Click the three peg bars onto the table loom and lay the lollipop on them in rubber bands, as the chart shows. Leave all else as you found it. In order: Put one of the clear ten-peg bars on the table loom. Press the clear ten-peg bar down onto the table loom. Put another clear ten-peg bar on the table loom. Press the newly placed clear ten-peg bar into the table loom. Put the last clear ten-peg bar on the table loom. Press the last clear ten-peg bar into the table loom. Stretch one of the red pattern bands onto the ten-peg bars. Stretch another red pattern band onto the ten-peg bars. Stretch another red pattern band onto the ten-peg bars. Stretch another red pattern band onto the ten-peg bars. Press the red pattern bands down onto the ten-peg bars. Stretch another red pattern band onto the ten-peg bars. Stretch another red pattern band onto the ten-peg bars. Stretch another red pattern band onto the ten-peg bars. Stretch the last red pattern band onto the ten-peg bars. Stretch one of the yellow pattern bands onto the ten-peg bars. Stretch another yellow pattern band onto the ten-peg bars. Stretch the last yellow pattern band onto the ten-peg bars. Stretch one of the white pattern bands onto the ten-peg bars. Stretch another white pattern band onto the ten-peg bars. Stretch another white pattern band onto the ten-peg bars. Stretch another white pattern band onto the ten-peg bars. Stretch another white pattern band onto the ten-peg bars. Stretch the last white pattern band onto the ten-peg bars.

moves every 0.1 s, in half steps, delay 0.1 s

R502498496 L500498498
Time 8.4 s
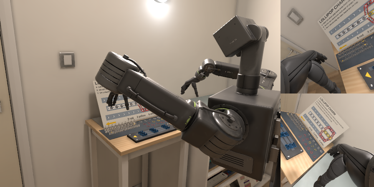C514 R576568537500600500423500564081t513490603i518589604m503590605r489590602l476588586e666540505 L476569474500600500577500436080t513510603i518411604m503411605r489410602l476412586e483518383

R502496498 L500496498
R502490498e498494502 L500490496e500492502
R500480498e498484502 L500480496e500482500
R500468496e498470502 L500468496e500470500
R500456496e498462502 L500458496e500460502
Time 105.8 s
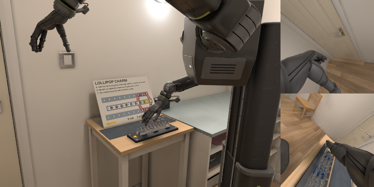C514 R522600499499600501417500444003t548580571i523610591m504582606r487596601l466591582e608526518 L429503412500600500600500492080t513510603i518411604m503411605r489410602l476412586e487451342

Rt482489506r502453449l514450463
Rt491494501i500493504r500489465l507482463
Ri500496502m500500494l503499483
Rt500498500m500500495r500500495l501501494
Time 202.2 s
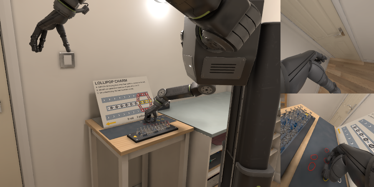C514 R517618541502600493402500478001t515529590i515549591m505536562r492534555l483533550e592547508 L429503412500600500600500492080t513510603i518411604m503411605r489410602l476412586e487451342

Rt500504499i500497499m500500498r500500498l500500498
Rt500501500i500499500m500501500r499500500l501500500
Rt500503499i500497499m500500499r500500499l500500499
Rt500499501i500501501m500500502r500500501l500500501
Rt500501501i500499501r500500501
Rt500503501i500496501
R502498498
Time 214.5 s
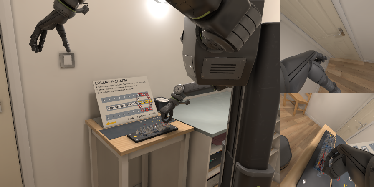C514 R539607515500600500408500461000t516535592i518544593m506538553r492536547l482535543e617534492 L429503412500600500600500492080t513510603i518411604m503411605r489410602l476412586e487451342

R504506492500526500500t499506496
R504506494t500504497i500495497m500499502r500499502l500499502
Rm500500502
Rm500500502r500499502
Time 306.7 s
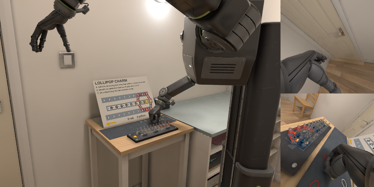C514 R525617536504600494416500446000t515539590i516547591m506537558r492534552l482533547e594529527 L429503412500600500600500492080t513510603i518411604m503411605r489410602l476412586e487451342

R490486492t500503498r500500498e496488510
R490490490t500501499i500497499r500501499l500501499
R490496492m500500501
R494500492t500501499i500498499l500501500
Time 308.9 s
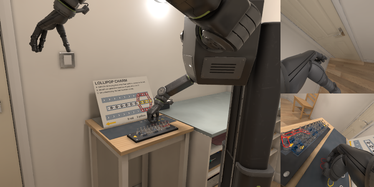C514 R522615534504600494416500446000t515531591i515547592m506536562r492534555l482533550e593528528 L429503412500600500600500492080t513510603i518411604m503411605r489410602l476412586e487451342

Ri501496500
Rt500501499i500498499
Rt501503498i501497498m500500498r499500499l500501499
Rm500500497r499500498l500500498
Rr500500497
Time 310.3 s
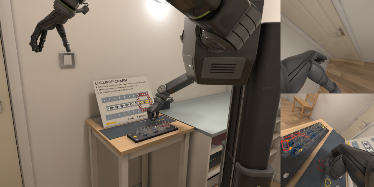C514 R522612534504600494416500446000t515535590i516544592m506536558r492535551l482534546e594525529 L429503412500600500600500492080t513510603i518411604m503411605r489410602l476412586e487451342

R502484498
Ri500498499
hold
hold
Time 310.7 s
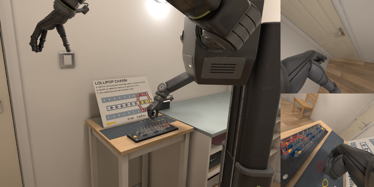C514 R522609534504600494416500446000t515535590i516544592m506536558r492535551l482534546e595524530 L429503412500600500600500492080t513510603i518411604m503411605r489410602l476412586e487451342

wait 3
Rt500501499
hold
hold
R510504506t500501499i500500499
R518508512t500497500i499504500m500500502r500500501l500500501
R522510516t500493500i499508500m500499503r500500502
R520510514t500492500i499509500r500500503
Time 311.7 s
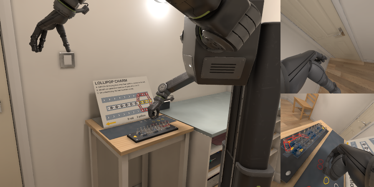C514 R523610536504600494416500446000t514533590i516546591m506536559r492535552l482534547e595524529 L429503412500600500600500492080t513510603i518411604m503411605r489410602l476412586e487451342

Rm499500502r500500502l500500501
Rm499501502r500500502l500500501
Ri500501500l500500501
Ri500499500l500500501
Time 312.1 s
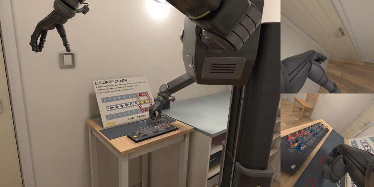C514 R525611537504600494416500446006t514526590i515554592m505536562r492535555l481534548e596525528 L429503412500600500600500492080t513510603i518411604m503411605r489410602l476412586e487451342

Ri500499500r500499501
hold
hold
Rl501499501
hold
Rl501499501
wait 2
R502506498502504500500t500504500i500496500
R504512496502506500500t500502499i500498499r500500499
R504520494500510500500t500501500i500499500r500501500
R504522492500510500500t500499500i500499500r500501500
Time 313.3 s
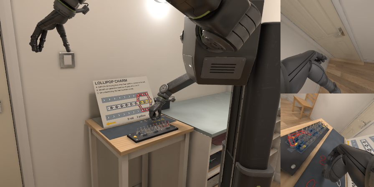C514 R525612537504600494415500447003t514528590i515551592m505536562r492534556l482533550e596525528 L429503412500600500600500492080t513510603i518411604m503411605r489410602l476412586e487451342

R504522494500508500500t501501499i501497499m500500499r500500499l500500499
R502520496t500502500i500498500m500500501r500499500l500500501
R502516498i500498499m501500500l500500499
R502514498500502500500t500500501i500500501m500500501r500500501l500500501
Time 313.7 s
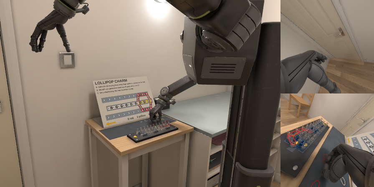C514 R525616537504600494413500451002t515528589i516550591m505536562r492534555l482533550e596528526 L429503412500600500600500492080t513510603i518411604m503411605r489410602l476412586e487451342

R502508498i500499500
R502504498t501503499i501497499m500500498r500501498l500500499
Rt500501500i500499500m500501500r500500499l501500500
Rt500503499i500498499m500500499r500500499l500500499
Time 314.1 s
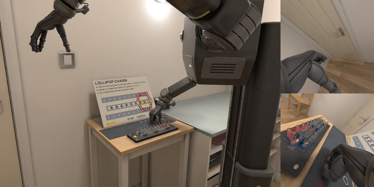C514 R526618537504600494412500452001t515529590i515549591m505536562r492534556l482533550e595529525 L429503412500600500600500492080t513510603i518411604m503411605r489410602l476412586e487451342

Rt499499501i499502501m500500501r500500501l500500501
Rt500499501
Rt500503501i500497501
Rt500504500
Rt500505500i501495500
Rt500504500i501495499
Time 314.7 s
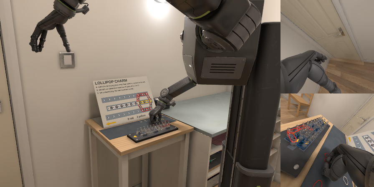C514 R526618536504600494412500452000t515532591i515547592m505536562r492534555l482533550e595529525 L429503412500600500600500492080t513510603i518411604m503411605r489410602l476412586e487451342

Rt500504500i501495499
Rt500504500
Rt500504500i500495499
Rt500502498i500498498
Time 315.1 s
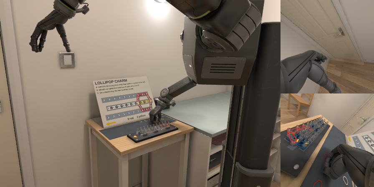C514 R526618537504600494412500452000t514535591i516544592m505536562r492534555l482533550e595529525 L429503412500600500600500492080t513510603i518411604m503411605r489410602l476412586e487451342

Rt501505497i501495497m500500498r500500498l500500498
Ri501494496m500500497l501500498
Rr500500497
Rm500500497l501500498
R500498498m500500497r500500498
R500492498r500500498l500500498
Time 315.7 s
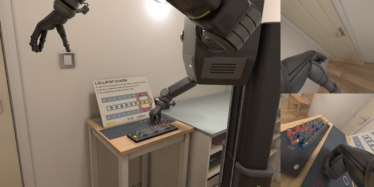C514 R526618536504600494412500452000t514535591i516544592m505536559r492534553l483533548e595529525 L429503412500600500600500492080t513510603i518411604m503411605r489410602l476412586e487451342

R498488498m500500497r500500498l500500498e502488508
R496484496t501506497r500500498e502486510
R492484492r500500498l500501498e500488510
R490486490m500501499r500501498e498490508
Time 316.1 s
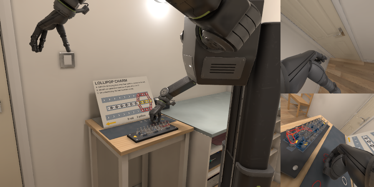C514 R525617537504600494412500452000t514535591i516543592m505537556r492534551l482533546e595528526 L429503412500600500600500492080t513510603i518411604m503411605r489410602l476412586e487451342

R490488492
R490492492l500501499
R492496494r499501499
R494502494
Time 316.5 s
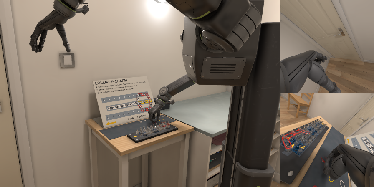C514 R523614535504600494412500452000t514535591i516543592m506537554r492535549l482534544e595527528 L429503412500600500600500492080t513510603i518411604m503411605r489410602l476412586e487451342

R498504496
hold
R502502498
hold
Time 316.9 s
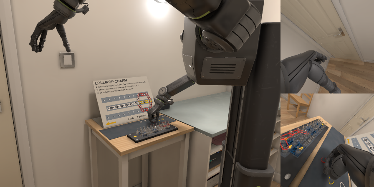C514 R522615535504600494412500452000t514535591i516543592m506537554r491535548l482535544e594527528 L429503412500600500600500492080t513510603i518411604m503411605r489410602l476412586e487451342

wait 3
Rt501503497i501497497m500500501r500500501l500500501
Rt500500499i500501499m500499503l500500503
Rt501497499i500504499m500499507r500500504l500499503
Rt500496500i499504500r500499504
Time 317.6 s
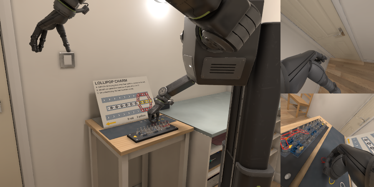C514 R522615535504600494412500452000t514535591i516544592m506537555r491535549l482535545e594527528 L429503412500600500600500492080t513510603i518411604m503411605r489410602l476412586e487451342

Rl500499502
Rt500498500m500500502r500500502
Rr500500502
Rl501500501
Rr500500502l501500501
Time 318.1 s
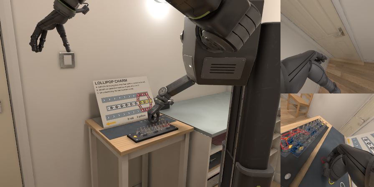C514 R522615535504600494412500452000t515531590i515548592m506536562r491534554l481534548e594527528 L429503412500600500600500492080t513510603i518411604m503411605r489410602l476412586e487451342

hold
Rr500500501l500500501
hold
Rt500503500i500497500l500499501
Rt500504500i501495500
Rt500504500
Rt500504500i501495499
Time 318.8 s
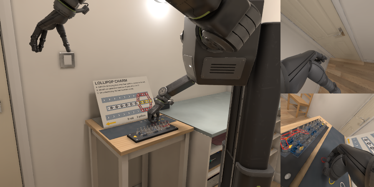C514 R522615535504600494412500452000t515534590i516545592m506536562r491534555l482533550e594527528 L429503412500600500600500492080t513510603i518411604m503411605r489410602l476412586e487451342

Rt500504500i501495498
Rt500504500
Rt500505499i500495498
Rt500503498i500496498
Rt501505496i501493495m500500498r500500498l501501498
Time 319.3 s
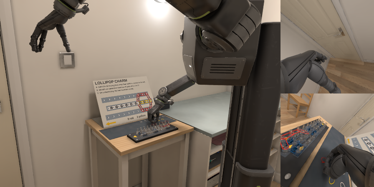C514 R522615535504600494412500452000t514535592i516544593m506536562r491534555l482533550e594527528 L429503412500600500600500492080t513510603i518411604m503411605r489410602l476412586e487451342

Rt502507495i502492494m500500497
Rt501507496r500500498
Rm500500497r500500498l501500498
R502494498m500500497r500500498
R502490498r500500498l500500498
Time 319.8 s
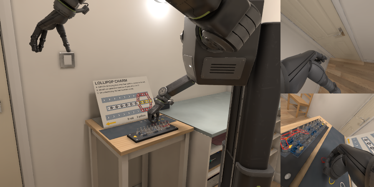C514 R522615535504600494412500452000t514535591i516543592m506536558r491534553l482533547e594527528 L429503412500600500600500492080t513510603i518411604m503411605r489410602l476412586e487451342

R502482498m500500497r500500498l500500498
R502476498r500500498
R502472498m500500497r500500498l500500498
R500472498r500500498
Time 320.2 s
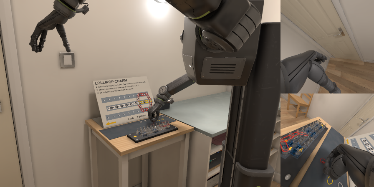C514 R522612535503600494412500452000t514535591i516543592m506536555r492534550l482533545e595526528 L429503412500600500600500492080t513510603i518411604m503411605r489410602l476412586e487451342

R502478498m500501498r500501498l500501498
R500482498r500501498
R502490498
Rr500501499l500501499
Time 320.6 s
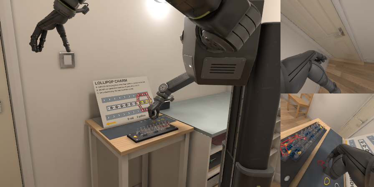C514 R522609535504600494412500452000t514535591i516543592m506537553r492535548l482534543e596523529 L429503412500600500600500492080t513510603i518411604m503411605r489410602l476412586e487451342

hold
Rr500501499
hold
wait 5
R504492496502504502500
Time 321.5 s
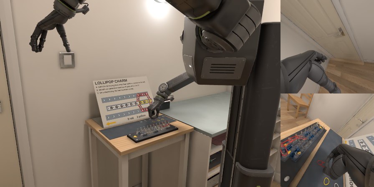C514 R522609535504600494412500452000t514535591i516543592m506537553r492536547l482535542e596523529 L429503412500600500600500492080t513510603i518411604m503411605r489410602l476412586e487451342

R508486492502512502500
R516474486502522500500e536480487
R522464480502532500500e550480473
R526462478504540500500e559484461
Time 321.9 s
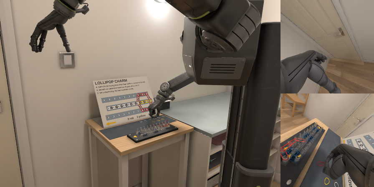C514 R524606534503600495409500459000t514535591i516543592m506537553r492536547l482535542e599521528 L429503412500600500600500492080t513510603i518411604m503411605r489410602l476412586e487451342

R526468478504546500500e559484457
R526478478504550500500
R524484478504550502500
R522492478504550502500
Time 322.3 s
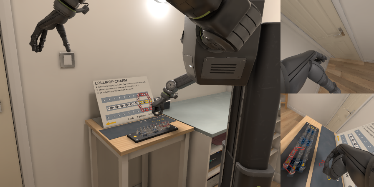C514 R528602530502600496401502484000t514535591i516543592m506537553r492536547l482535542e609518522 L429503412500600500600500492080t513510603i518411604m503411605r489410602l476412586e487451342

R520496478504550502500
R520498480504550500500
R522500480504550500500
R522500480504548500500
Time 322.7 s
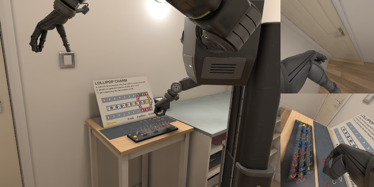C514 R531601527501600498401501513000t514535591i516543592m506537553r492536547l482535542e617524508 L429503412500600500600500492080t513510603i518411604m503411605r489410602l476412586e487451342

R520502482504544500500
R516508484504538500500
R514514488502530500500
R510520490502520500500
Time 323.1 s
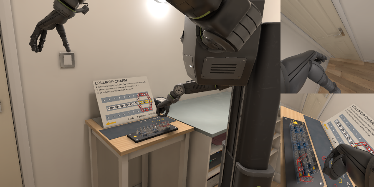C514 R534602524500600500407500537000t514535591i516543592m506537553r492536547l482535542e619533488 L429503412500600500600500492080t513510603i518411604m503411605r489410602l476412586e487451342

R510524492
R512522494
R514516494
R516508494
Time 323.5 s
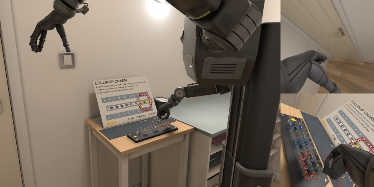C514 R535605523500600500410500543000t514535591i516543592m506537553r492536547l482535542e618536481 L429503412500600500600500492080t513510603i518411604m503411605r489410602l476412586e487451342

R516504492
R512502490
R508502490
R504502490
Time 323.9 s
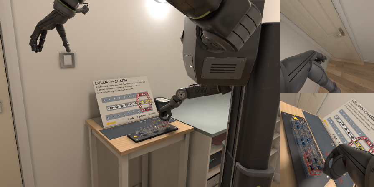C514 R537606522500600500410500543000t514535591i516543592m506537553r492536547l482535542e619535480 L429503412500600500600500492080t513510603i518411604m503411605r489410602l476412586e487451342

R504504492
R508502500
R512502510
R514500512
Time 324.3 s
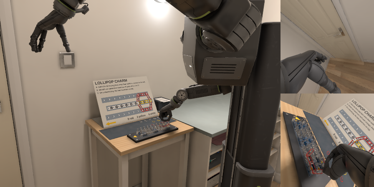C514 R538607521500600501410500543000t514535591i516543592m506537553r492536547l482535542e619535479 L429503412500600500600500492080t513510603i518411604m503411605r489410602l476412586e487451342

R512500508
R512498500
R512498492
R514498484
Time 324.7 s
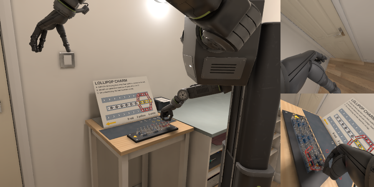C514 R540607523500600500410500543000t514535591i516543592m506537553r492536547l482535542e620534480 L429503412500600500600500492080t513510603i518411604m503411605r489410602l476412586e487451342

R516498480
R520498480
R522500484
R524502484
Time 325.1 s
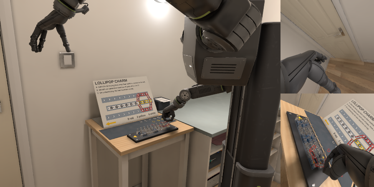C514 R542607520500600501410500543000t514535591i516543592m506537553r492536547l482535542e622532478 L429503412500600500600500492080t513510603i518411604m503411605r489410602l476412586e487451342

R522502484
R518502486
R514502490
R512502498
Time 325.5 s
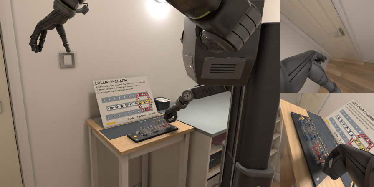C514 R545607517500600501410500543000t514535591i516543592m506537553r492536547l482535542e624529476 L429503412500600500600500492080t513510603i518411604m503411605r489410602l476412586e487451342

R510502504
R508500510
R508498512
R510494512
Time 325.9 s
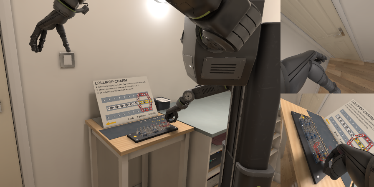C514 R546608518500600501409500542000t514535591i516543592m506537553r492536547l482535542e624529476 L429503412500600500600500492080t513510603i518411604m503411605r489410602l476412586e487451342

R510490512500502500500
R510488514500514500500
R508488512500528500500
R504496506500538500500
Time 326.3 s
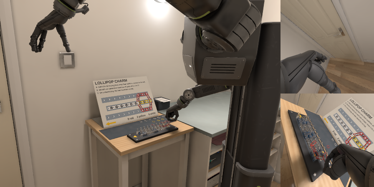C514 R547606520501600500411500546000t514535591i516543592m506537553r492536547l482535542e625528477 L429503412500600500600500492080t513510603i518411604m503411605r489410602l476412586e487451342

R500502500500540500500e469542420
R496508494500540500500e467540431
R496508492502536500500e469532444
R496508494502526500500e479520466
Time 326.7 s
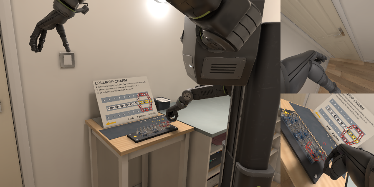C514 R547607520501600500424501565000t514535591i516543592m506537553r492536547l482535542e620534465 L429503412500600500600500492080t513510603i518411604m503411605r489410602l476412586e487451342

R498506496e492508488
hold
R502502500
hold
